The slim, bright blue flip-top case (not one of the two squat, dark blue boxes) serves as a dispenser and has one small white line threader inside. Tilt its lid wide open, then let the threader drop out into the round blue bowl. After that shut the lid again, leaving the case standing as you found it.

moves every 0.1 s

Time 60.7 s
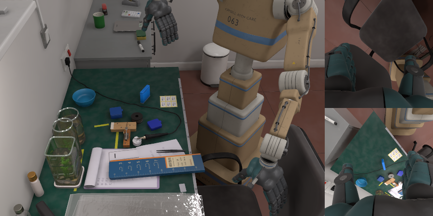C541 R494688618500600499574499432157t500404681i543593684m514593684r486593684l457593684e517568679 L594764427501600500427500568156t500597680i543407683m514407683r486407683l457407683e632682499

R501498503 L501497503
R501496503 L501496502
R501491503e501490492 L501490502e494486498
R501484504e501482492 L502482502e494478499
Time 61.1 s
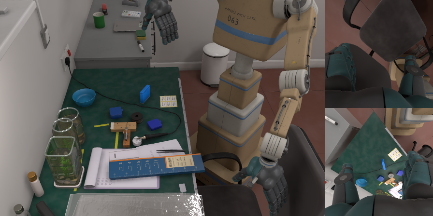C541 R494685618500600499574499432157t500404681i543593684m514593684r486593684l457593684e517567679 L594762427501600500427500568156t500597680i543407683m514407683r486407683l457407683e632681499

R501477504e501477494 L502475502e495474499
R501473504e502478498 L502473503e496475499
R501476504e502478495 L501476503e494475499
R501480504500500500500e501477491 L501479503e493474499
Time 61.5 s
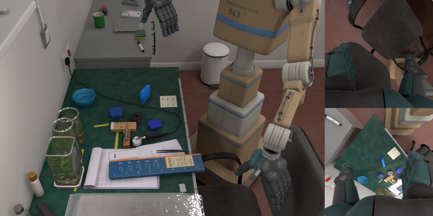C541 R494675618500600499574499432157t500404681i543593684m514593684r486593684l457593684e517559681 L594751427501600500427501568156t500597680i543407683m514407683r486407683l457407683e632672499

R500480503e501477491 L501479503e493474499
R500480503e502477490 L501479502e493473498
R501480503e501477490 L501480502e493474498
R502481504e501478491 L501480503e493475499
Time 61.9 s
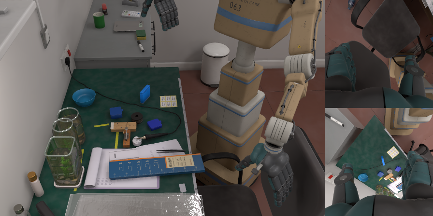C541 R493667618500600499574499433157t500404681i543593684m514593684r486593684l457593684e518550680 L594743427501600500427500568156t500597680i543407683m514407683r486407683l457407683e632663499

R501480504e501477492 L501479503e493475499
R501479503e501477491 L501479503e493474498
R501479503e502477491 L501479503e493474498
R501483503e501477489 L501482503e492474498
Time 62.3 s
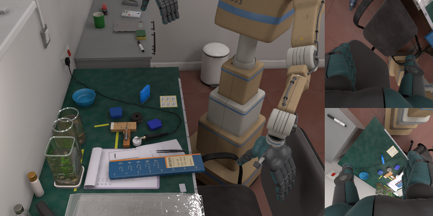C541 R494659618500600499574499433157t500404681i543593684m514593684r486593684l457593684e518542681 L594735427501600500427500568156t500597680i543407683m514407683r486407683l457407683e632655499

R501489503e500480485 L502489503e490475498
Re500488487 Le491484498
L501497502
hold
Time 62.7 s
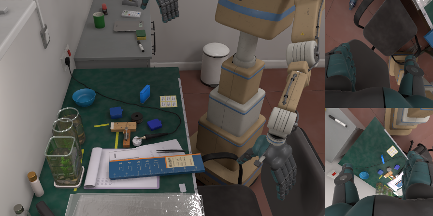C541 R493657618500600499574499433157t500404681i543593684m514593684r486593684l457593684e518537678 L594734427501600500427500568156t500597680i543407683m514407683r486407683l457407683e631650499

hold
R501498504499500500500
hold
hold
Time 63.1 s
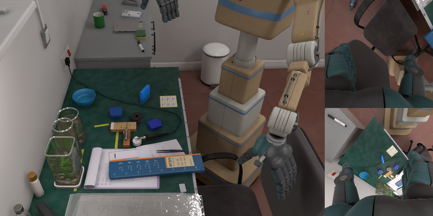C541 R494657618500600498574499432157t500404681i543593684m514593684r486593684l457593684e517538680 L594734427501600500427500568156t500597680i543407683m514407683r486407683l457407683e631650499

R499497503
R498497502499499500500
R496496503498498501500
R495496504498498501500
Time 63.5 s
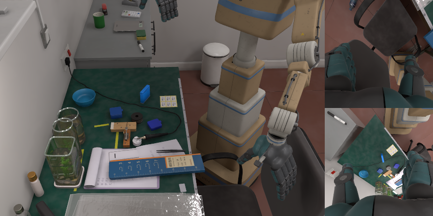C541 R492657618500600497575498434157t500404681i543593684m514593684r486593684l457593684e516540683 L594734426501600500427500568156t500597680i543407683m514407683r486407683l457407683e631650499

R494496504498498500500
R492496503498498501500
R490496502497497501500
R489496503496497501500
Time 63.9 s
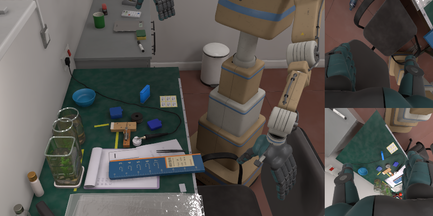C541 R488656617499600493577496437157t500404681i543593684m514593684r486593684l457593684e513545689 L594734427501600500427500568156t500597680i543407683m514407683r486407683l457407683e631650499

R488496503496497502500
R487496504497497502500
R486496504496497502500
R485498504496497502500
